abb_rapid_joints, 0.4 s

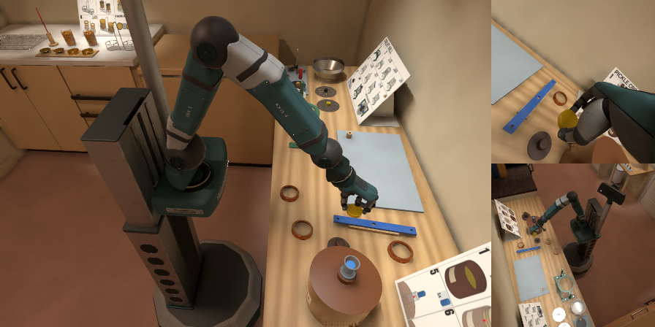R joints 10 16 124 3 1, 553 -69 186, 0 1 -100, 98 -18 0, 23, tips 15 20 124, 15 71 125, 6 44 63. Torso joints 661. Base. Camera 316 -597 872, -10 71 -70, 99 10 -4
MoveAbsJ [9.7,15.6,124.2,3.2,0.5], vmax, fine, tool0;
g_MoveTo 23.3;
Set_thumb [15.4,19.6,124.4];
Set_index [15.4,71.4,125.1];
Set_middle [6.3,44.5,63.1];
Set_torso [660.9];
Set_base [0.0,0.0,0.0];

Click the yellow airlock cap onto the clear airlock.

MoveAbsJ [20.2,10.1,122.1,11.0,0.2], vmax, fine, tool0;
g_MoveTo 7.8;
Set_thumb [16.1,36.2,121.2];
Set_index [16.9,56.7,121.6];
Set_middle [6.3,44.6,63.1];
Set_base [0.3,0.0,0.0];
